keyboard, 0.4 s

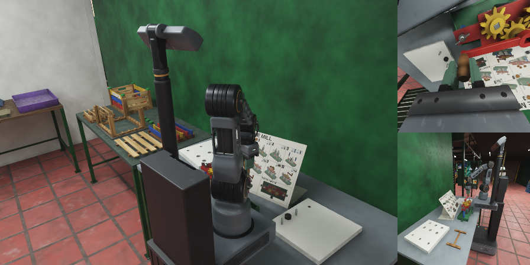R 153 654 1135, 0 100 -1, -48 1 88, 24. Base. Camera 918, -3 40 92, 100 7 0

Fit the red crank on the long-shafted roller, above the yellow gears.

> f15 x14
